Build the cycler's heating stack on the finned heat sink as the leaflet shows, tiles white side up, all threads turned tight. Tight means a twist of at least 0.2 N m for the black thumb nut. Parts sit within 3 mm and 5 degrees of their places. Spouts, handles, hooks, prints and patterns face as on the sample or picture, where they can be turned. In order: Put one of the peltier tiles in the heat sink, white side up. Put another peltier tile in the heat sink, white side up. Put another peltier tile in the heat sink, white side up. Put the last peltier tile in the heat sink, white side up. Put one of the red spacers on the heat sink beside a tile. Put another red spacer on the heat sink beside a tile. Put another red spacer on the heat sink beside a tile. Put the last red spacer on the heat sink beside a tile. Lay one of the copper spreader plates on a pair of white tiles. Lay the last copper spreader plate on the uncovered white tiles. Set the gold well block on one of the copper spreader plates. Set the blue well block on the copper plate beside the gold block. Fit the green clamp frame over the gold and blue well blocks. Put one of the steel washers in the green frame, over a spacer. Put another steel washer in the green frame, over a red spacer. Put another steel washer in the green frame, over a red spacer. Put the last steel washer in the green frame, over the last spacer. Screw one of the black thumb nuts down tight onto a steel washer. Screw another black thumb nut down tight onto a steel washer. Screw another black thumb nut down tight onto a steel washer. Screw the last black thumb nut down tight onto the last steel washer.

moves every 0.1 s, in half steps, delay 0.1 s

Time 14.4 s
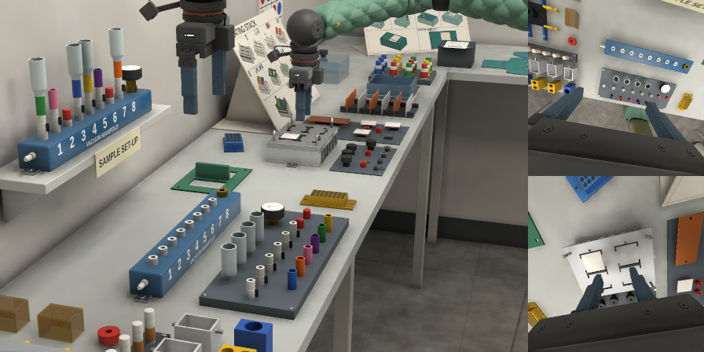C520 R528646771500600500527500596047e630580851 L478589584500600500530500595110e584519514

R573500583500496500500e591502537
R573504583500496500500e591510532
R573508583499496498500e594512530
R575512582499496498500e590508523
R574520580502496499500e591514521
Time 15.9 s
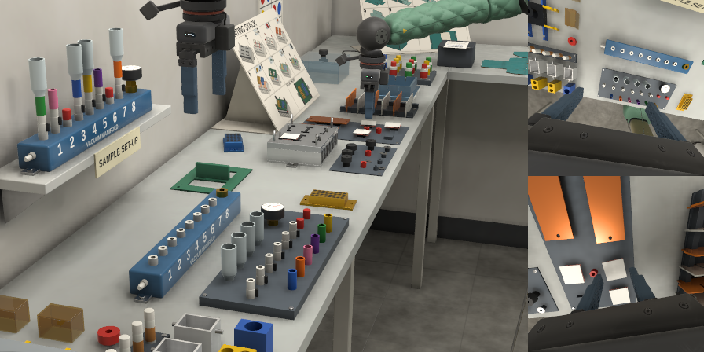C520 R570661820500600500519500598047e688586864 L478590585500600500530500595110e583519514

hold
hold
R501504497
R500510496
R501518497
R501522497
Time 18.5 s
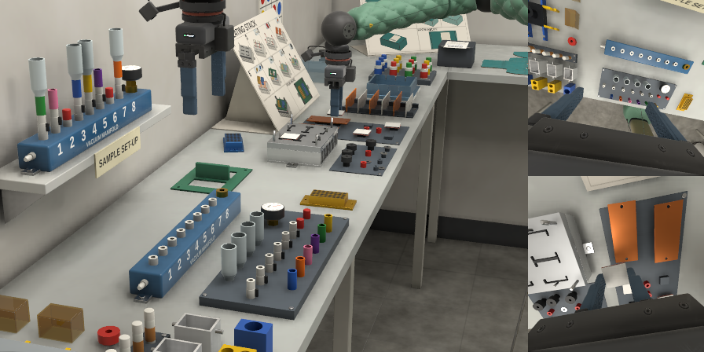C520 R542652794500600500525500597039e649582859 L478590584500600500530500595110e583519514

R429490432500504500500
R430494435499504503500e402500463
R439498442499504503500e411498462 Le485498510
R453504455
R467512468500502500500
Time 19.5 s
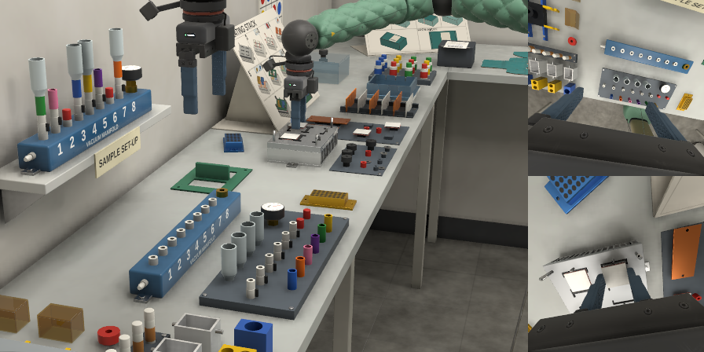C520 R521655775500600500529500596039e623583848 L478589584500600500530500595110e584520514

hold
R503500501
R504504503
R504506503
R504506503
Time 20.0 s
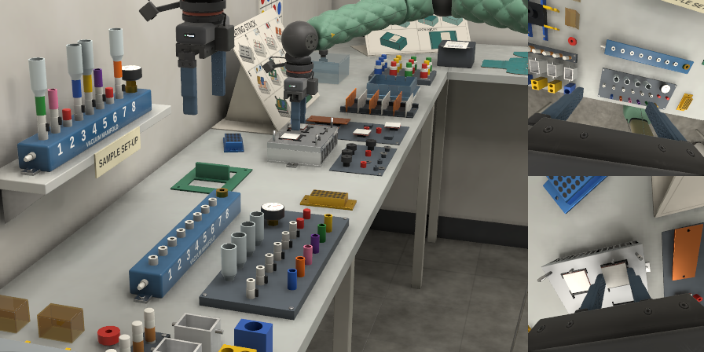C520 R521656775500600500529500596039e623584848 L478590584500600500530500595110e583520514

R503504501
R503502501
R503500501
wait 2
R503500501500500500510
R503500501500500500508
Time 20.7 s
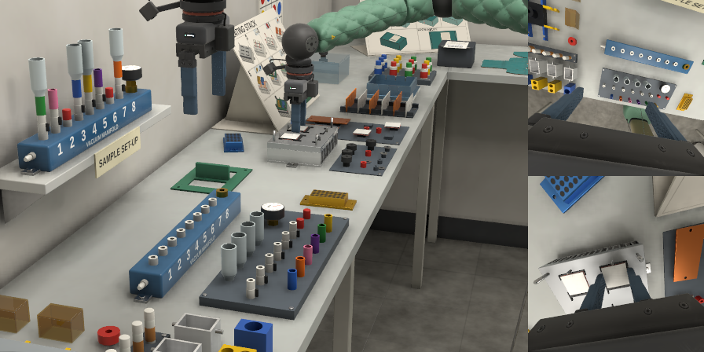C520 R521657775500600500529500596039e623584848 L478590584500600500530500595110e583520514

hold
hold
R503494501
R503482501
R512464505
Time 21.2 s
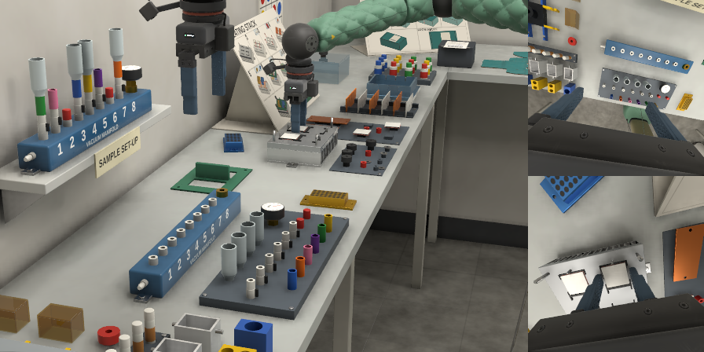C520 R521656775500600500529500596047e623584848 L478590584500600500530500595110e583520514

R527446515
R550448529500502500500
R573464542e564488529
R587482550500502500500e583492534
R588500552500502500500
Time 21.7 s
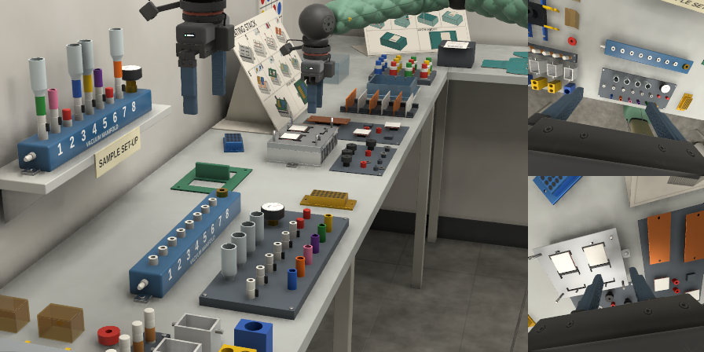C520 R536645783500600500530500595047e640579855 L478589584500600500530500595110e583519514

R587516550
R587522550500502500500
R580532545
R572538540499502498500
R556538531
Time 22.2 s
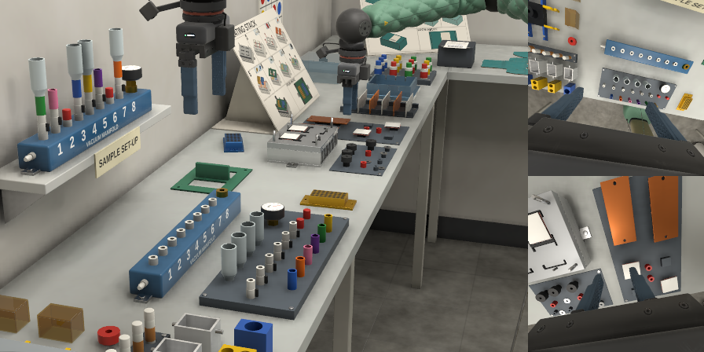C520 R558653796500600500532500595047e665583862 L478589584500600500530500595110e583520514

R540538524500502500500
R524532514
R510522506e496500500
R504512500e487498498
hold
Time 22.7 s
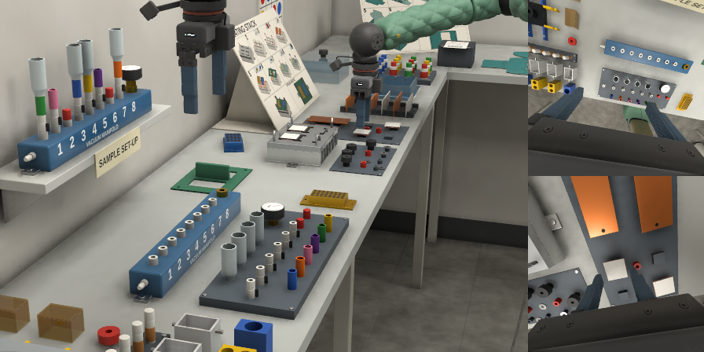C520 R563661800500600500533500594047e671585863 L478590585500600500530500595110e583520514

hold
hold
R503504501
R502512499
R502518499
R502522499
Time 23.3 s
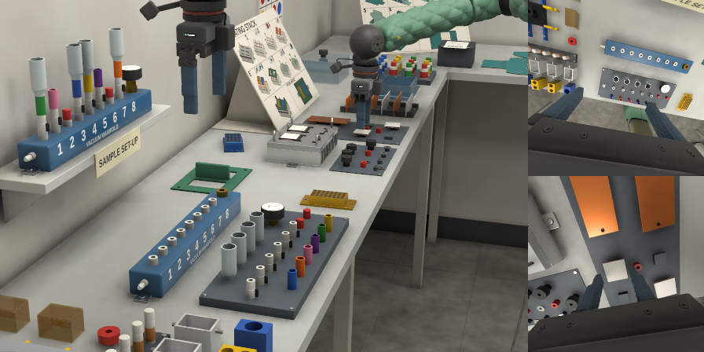C520 R564663799500600500533500595047e671586863 L478590584500600500530500595110e583520514

R503518501
R503510501
hold
R502498499
R502496499500500500486
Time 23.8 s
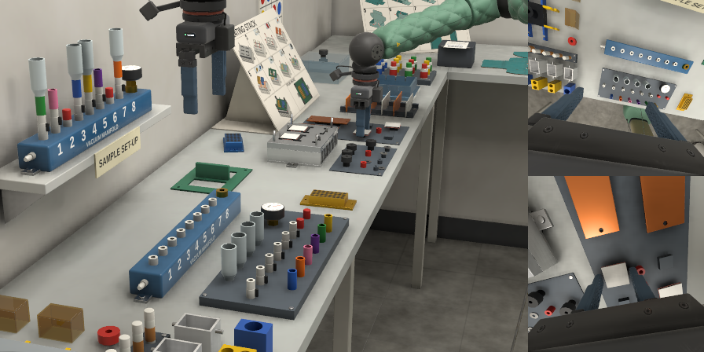C520 R564667799500600500533500595047e671587863 L478590584500600500530500595110e583520514

hold
hold
hold
hold
R503486501500500500493
R499474498500500500504
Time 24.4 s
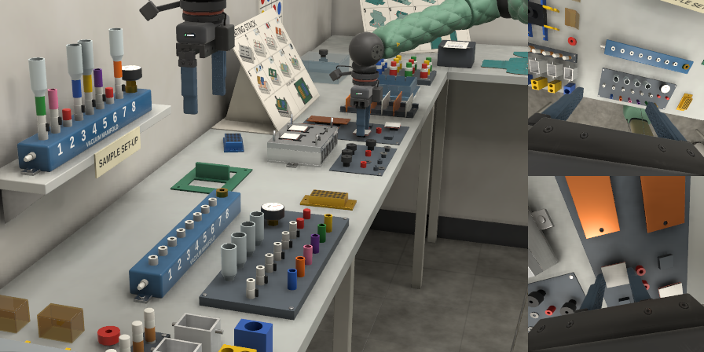C520 R564666799500600500533500595039e671587863 L478590584500600500530500595110e583520514

R490454490
R480438479
R463436466500498500500
R449440453e419478485
R440448444500498500500e404478479
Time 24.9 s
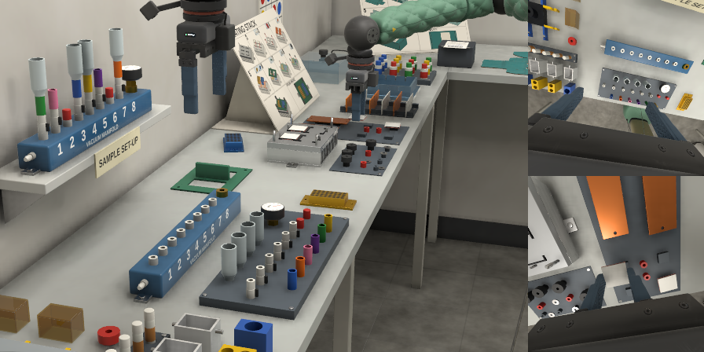C520 R557653793500600500532500595039e660582861 L478589584500600500530500595110e583519514

R433458441500498500500e400482475
R430472435500498500500e394486469
R434486438500498500500
R440502444
R451524456499498503500
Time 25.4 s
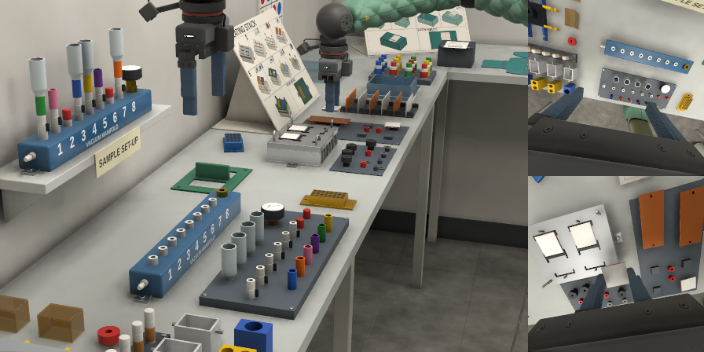C520 R538645777501600500530499595039e635579854 L478590584500600500530500595110e583520514

R472536474
R486538487
R498528496
R502516499
R503506501
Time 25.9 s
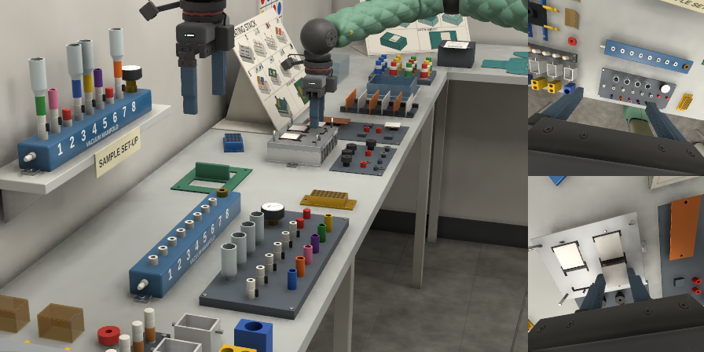C520 R532654771500600500530500596039e629583851 L478590584500600500530500595110e584520514

hold
hold
R503498501
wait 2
R504498503
hold
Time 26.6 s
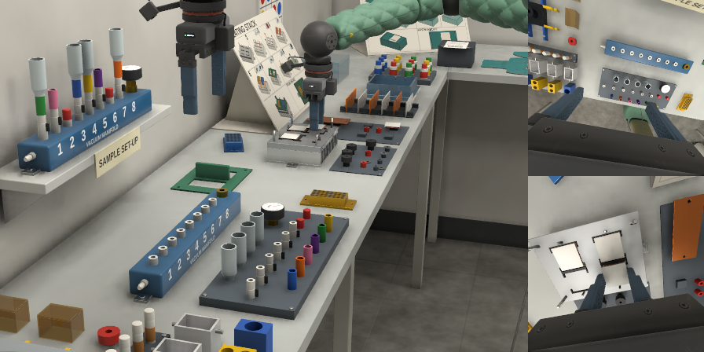C520 R532655771500600500530500596039e629583851 L478590584500600500530500595110e584520514

hold
hold
R503502501
R504506503
R504506503
R504504503
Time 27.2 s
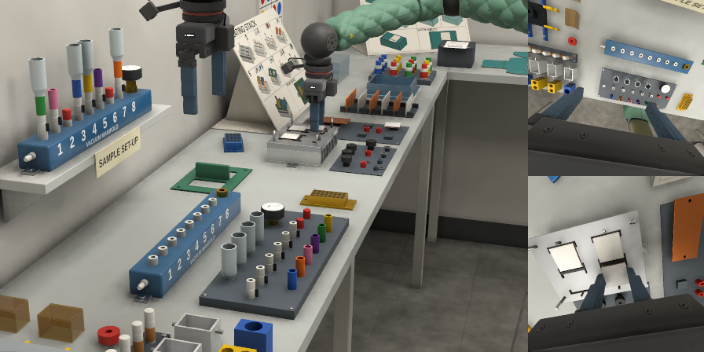C520 R532656772500600500530500596039e630584851 L478590584500600500530500595110e584520514

R503504501
R503504501
hold
hold
R503500501500500500510
R503500501500500500508
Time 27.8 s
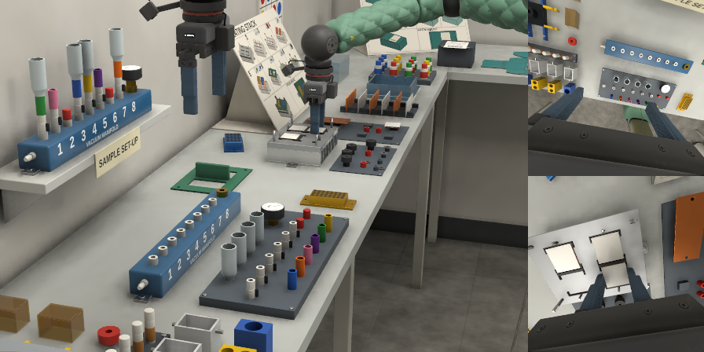C520 R532657772500600500530500596039e630584851 L478590584500600500530500595110e583520514

hold
hold
R503494501
R503484501
R506464506500498500505e496484497
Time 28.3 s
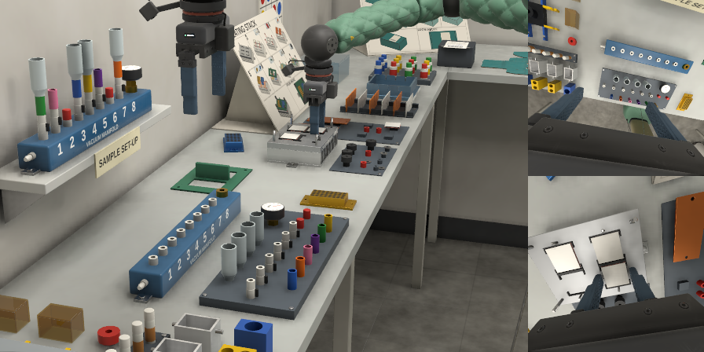C520 R532657772500600500530500596047e630584851 L478590584500600500530500595110e583520514

R513446511e506476503 Le483492511
R531444524
R556456544500498500500
R574478560
R577490565500496500500
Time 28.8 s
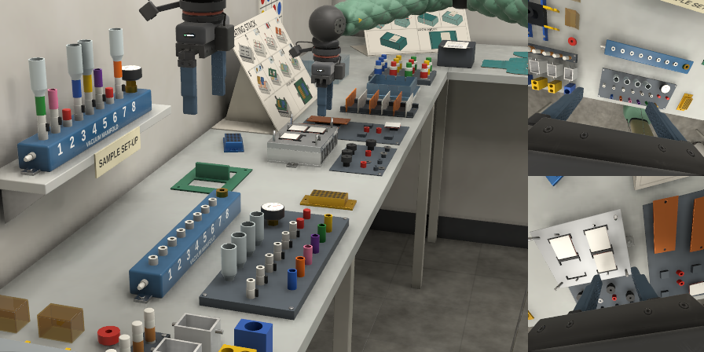C520 R541645779500600500528500596052e644580857 L478590584500600500530500595110e583520514

R577502565
R579510566500496500500e591504521
R578516564
R578520564500498500500
R578524562499496498500
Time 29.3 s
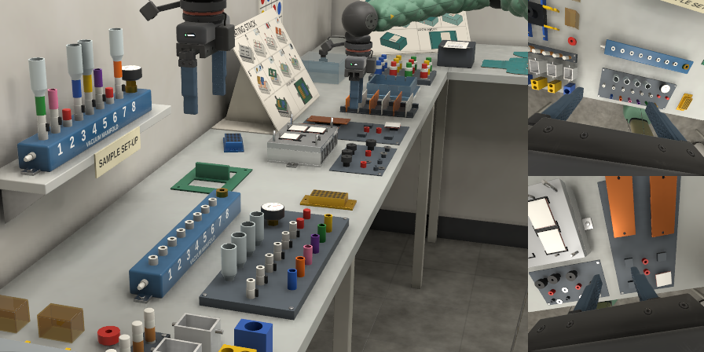C520 R562648796500600500525500597052e673582863 L478590584500600500530500595110e583520514

R575528562
R571530559500496500500
R563530552
R550528541
R541528532502498499500
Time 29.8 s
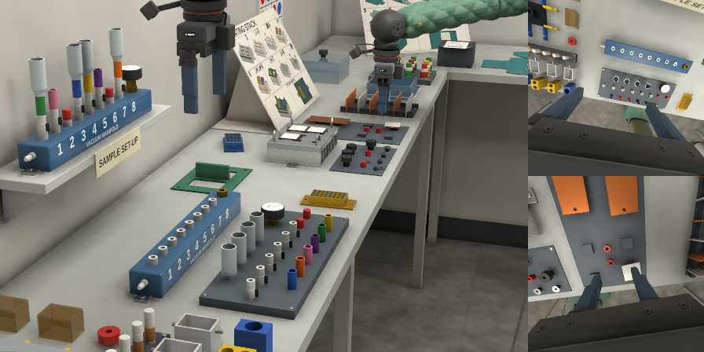C520 R581656812500600500522500598052e697586863 L478589585500600500530500595110e583520514

R528522521
R515516510
R506510503
hold
hold
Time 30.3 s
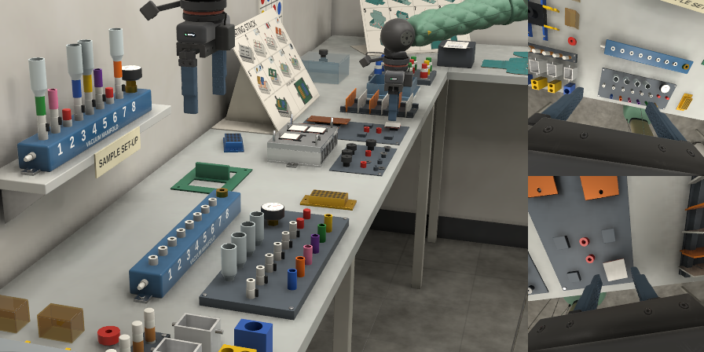C520 R586661816500600500521500598052e701586863 L478590585500600500530500595110e583520514

hold
hold
hold
R501496497
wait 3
R499504498
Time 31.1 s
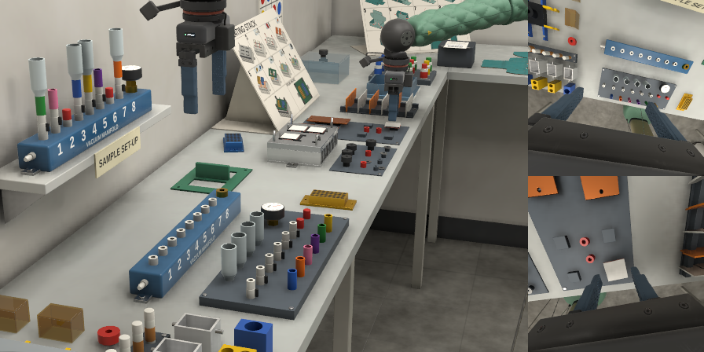C520 R585661816500600500521500598052e701586863 L478590585500600500530500595110e583520514

R499512498
R502518499
R502522499
R502516499
R502510499
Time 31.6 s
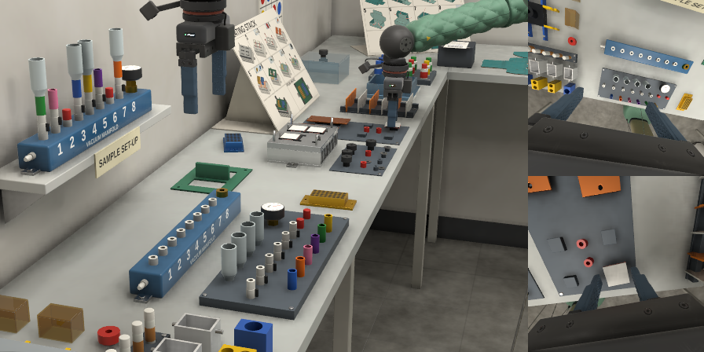C520 R585666816500600500521500598052e700587863 L478589585500600500530500595110e583520514

hold
hold
R502496499498500501481
hold
R502498499500500500500
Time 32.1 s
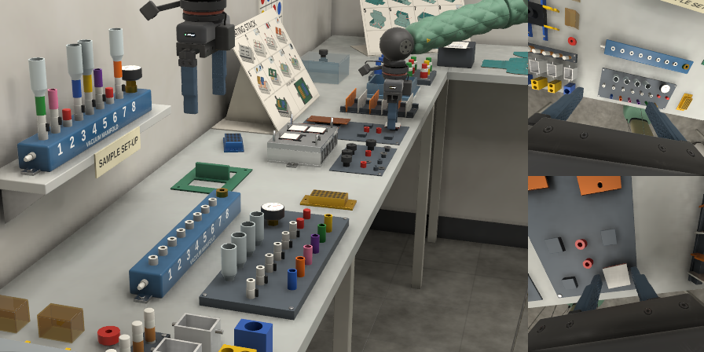C520 R585667816500600500521500598040e700587863 L478589585500600500530500595110e583520514

hold
R502496499
R502486499500500500493
R501476497500500500504
R486466483e471490505
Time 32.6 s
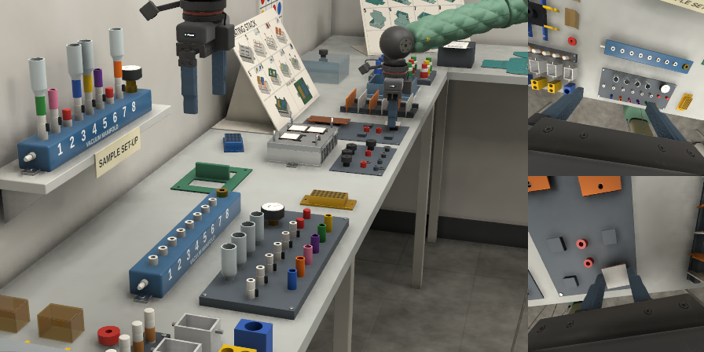C520 R585664815500600500521500598039e700587863 L478589585500600500530500595110e583520514

R470458466500502500500e444486506
R452456449
R441460434500502500500
R436462428500502500500
R433466427500502500500
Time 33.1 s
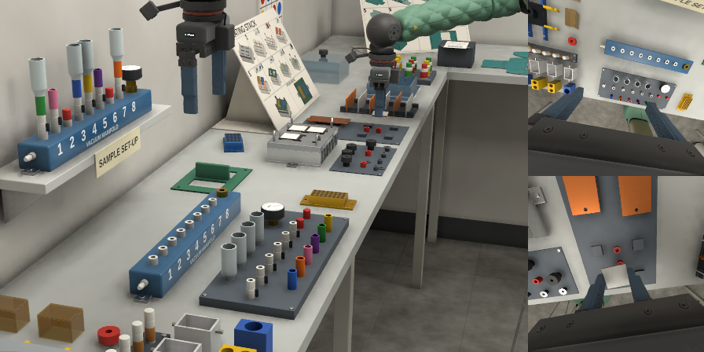C520 R571654801500600500523500597039e680584863 L478590585500600500530500595110e583520514

R432470426500504500500e384486488 Le490498508
R433472427e387484485
R435474426499502503500e387488477
R433478423498504501500e384490472
R433484427
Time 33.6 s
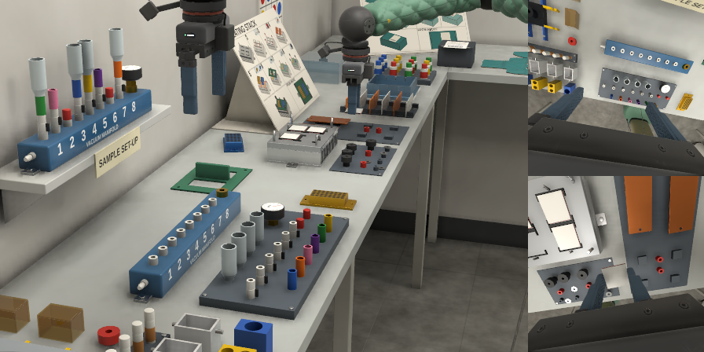C520 R552647780500600500526500597039e650580859 L478589584500600500530500595110e583519514

R433488427500502500500
R430490427501502502500
R432498426501504502500e393500454
R438510433e403500453
R449518444498502501500
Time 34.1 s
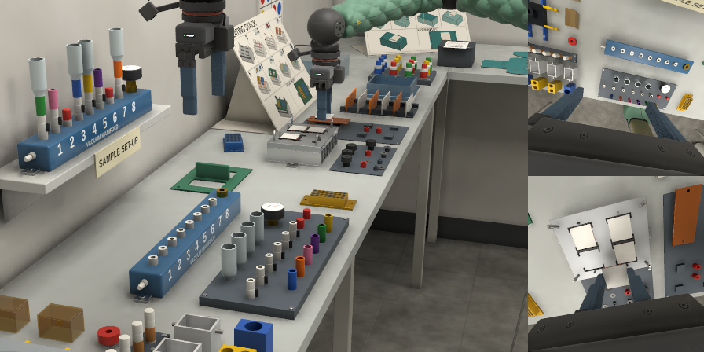C520 R533647761500600501529499596039e623579848 L478590584500600500530500595110e583520514

R464528460
R479532478
R492530490
R499518498
hold
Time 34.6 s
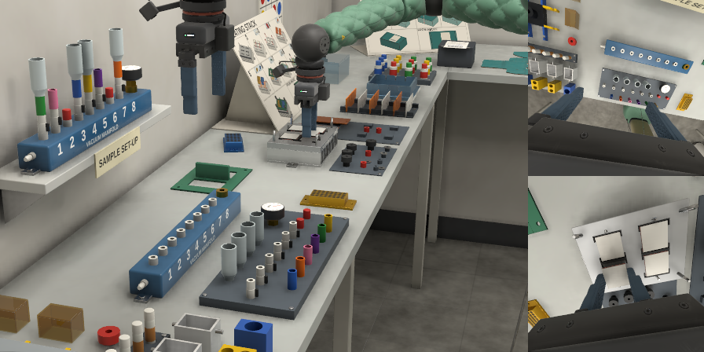C520 R527655754500600500529500596039e615583843 L478590584500600500530500595110e584520514

R503500501
hold
hold
hold
hold
R504498503
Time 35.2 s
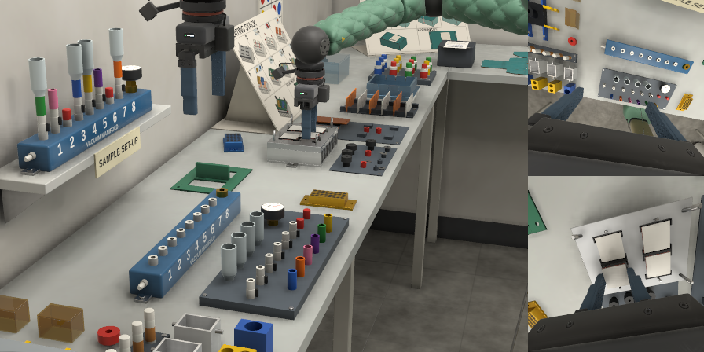C520 R527655754500600500529500596039e615583843 L478590584500600500530500595110e584520514

R505498504
hold
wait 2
R501500502500502500500
R499504503
R501506502
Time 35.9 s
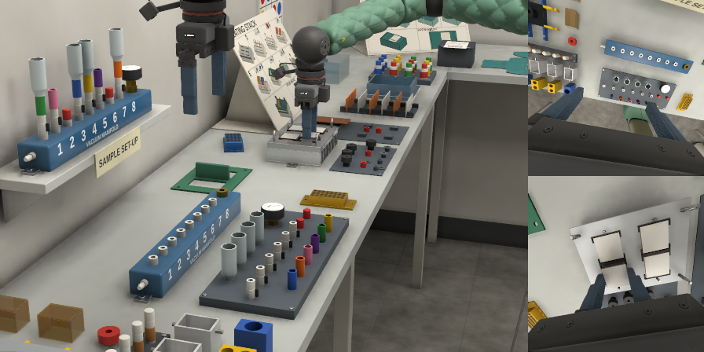C520 R527655755500600500530500595039e615583844 L478590584500600500530500595110e583520514

R503506501
R503504501
R503504501
hold
hold
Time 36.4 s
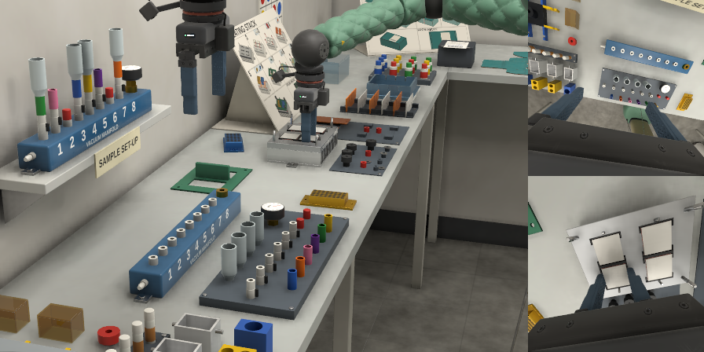C520 R527657755500600500530500595039e615584844 L478590584500600500530500595110e583520514

R501500502500500500510
R501500502500500500508
hold
hold
R503500501
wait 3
R503494501
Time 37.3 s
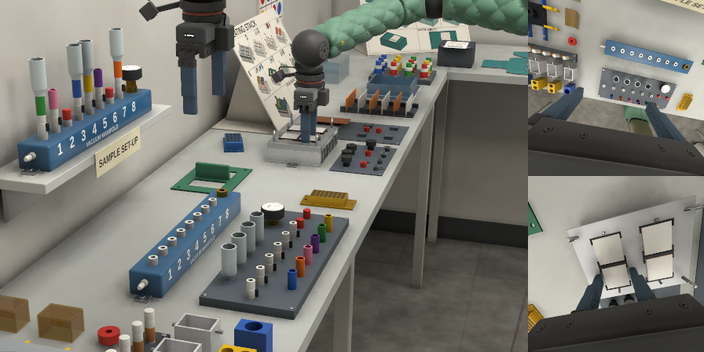C520 R526657755500600500530500595047e615584843 L478590584500600500530500595110e583520514

R503484501
R510466497500500500479
R523448492
R544452480e507480505
R569470467e510484506
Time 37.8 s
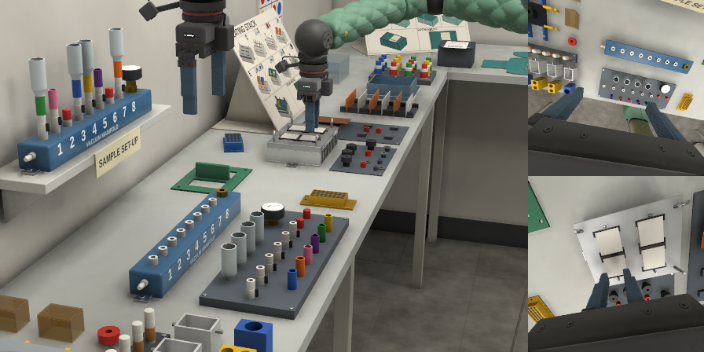C520 R531648752500600500530500595026e617580845 L478590584500600500530500595110e583520514

R582496462
R587520459500500500500
R579530461
R571540468
R556540474
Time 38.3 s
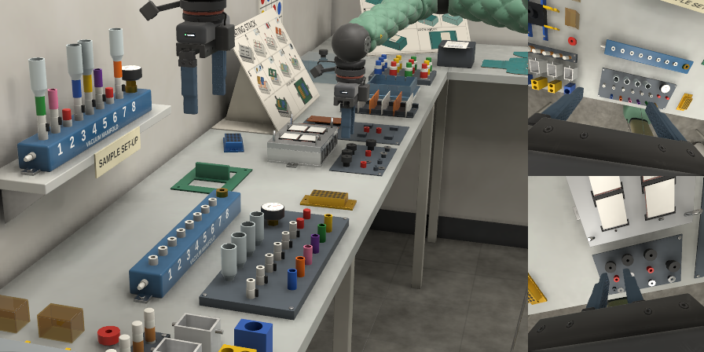C520 R552654742500600500530500595026e621583847 L478590584500600500530500595110e583520514

R541536480e492516498
R527530487
R514520497
R507512501
R504502500
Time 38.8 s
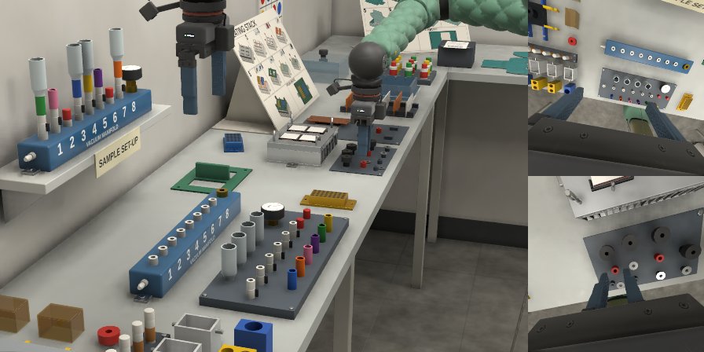C520 R558661739500600500530500595026e620586847 L478590584500600500530500595110e583520514

hold
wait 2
R503506501
R502516499
R502524499
R502526499
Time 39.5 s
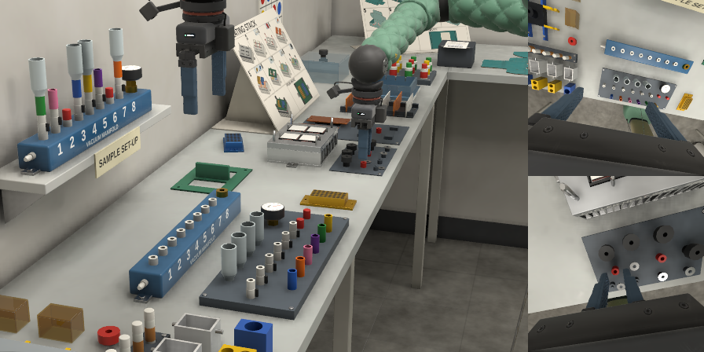C520 R558664738500600500530500595026e620588846 L478590584500600500530500595110e583520514

R503520501
R503512501
hold
hold
R503498501500500500483
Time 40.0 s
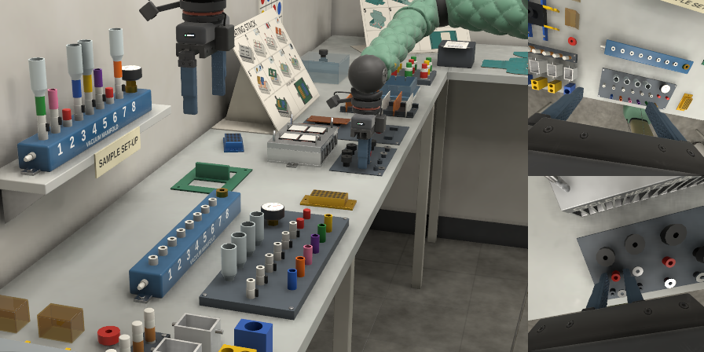C520 R558668738500600500530500595026e619590846 L478590584500600500530500595110e583520514

hold
hold
R501498502
R501496502
R503486501500500500495
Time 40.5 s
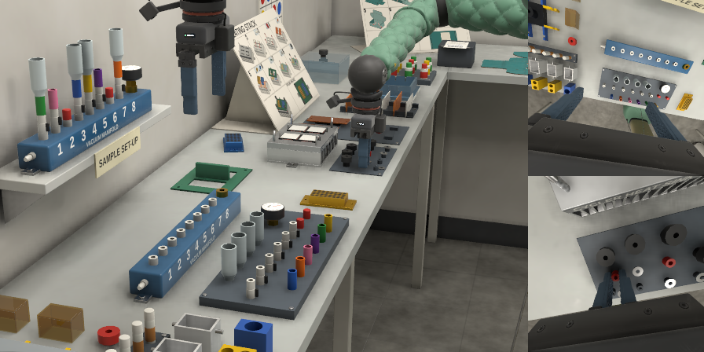C520 R558668738500600500530500595013e619590846 L478590584500600500530500595110e583520514

R499472503500500500504
R484454504500506500500
R463440507500514500500
R440434510500522500500e476468486 Le485498510
R428442514500528500500e469468481
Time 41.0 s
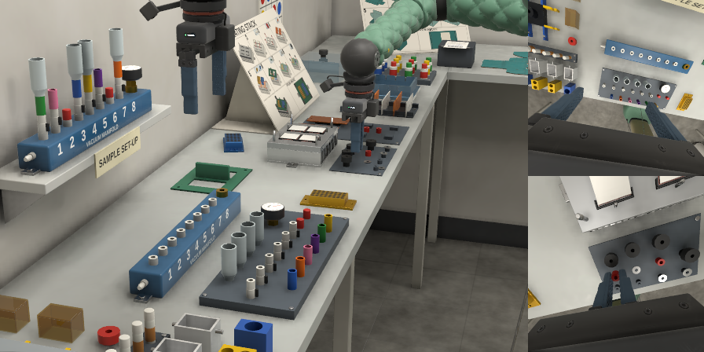C520 R550656739501600500539500592013e617584845 L478590584500600500530500595110e583520514

R422448515501530502500
R428460514501526502500
R440472512498522501500
R456484511498518501500
R476498506501510502500
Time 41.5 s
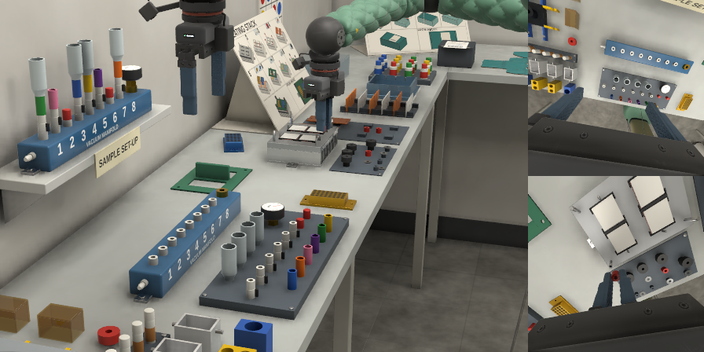C520 R532647743501600499559500581013e611580841 L478590584500600500530500595110e583520514

R492506502501504502500
hold
R501500502
hold
hold
R504504500
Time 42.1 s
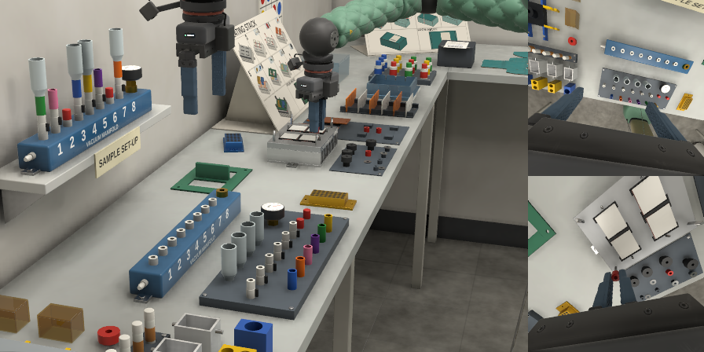C520 R531648743500600500561500580013e610580840 L478590584500600500530500595110e583520513

R506508499
R505508502
R504508503
R503512501
R503516501
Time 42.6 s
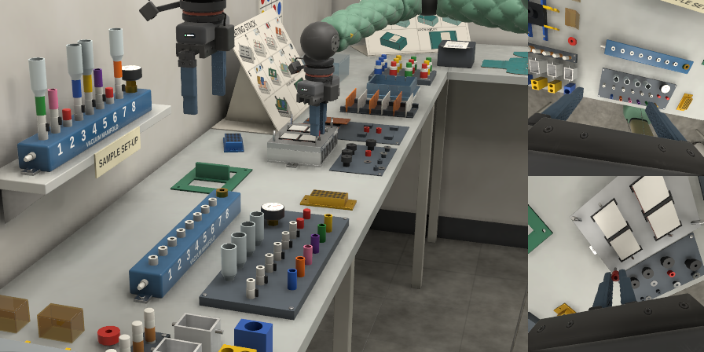C520 R531651743500600500561500580013e610582840 L478590584500600500530500595110e583520513

R503520501
R503522501
R503518501
R503510501
hold
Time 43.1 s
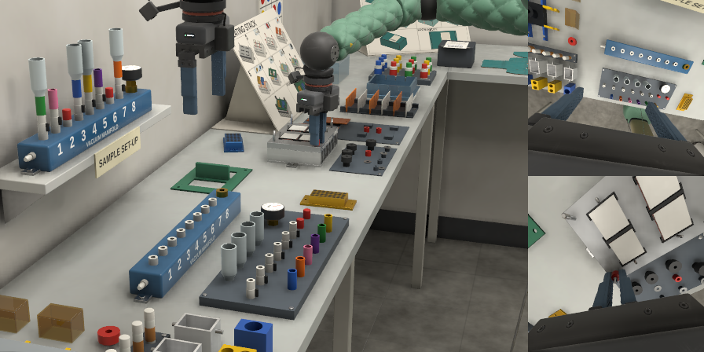C520 R531657743500600500561500580013e610585840 L478590584500600500530500595110e583520513

hold
R503500501500500500510
R503500501500500500508
hold
hold
R504490503
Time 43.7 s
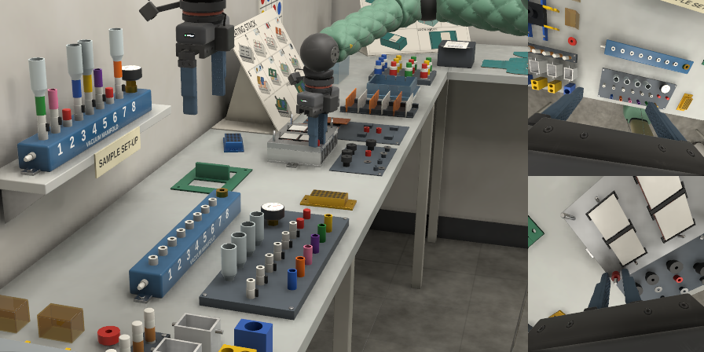C520 R531657743500600500561500580021e610585840 L478590584500600500530500595110e583520514

R504478503e493488495 Le484498513
R506464503
R513452507500498500500
R534458516500494500505
R563476532500490500500
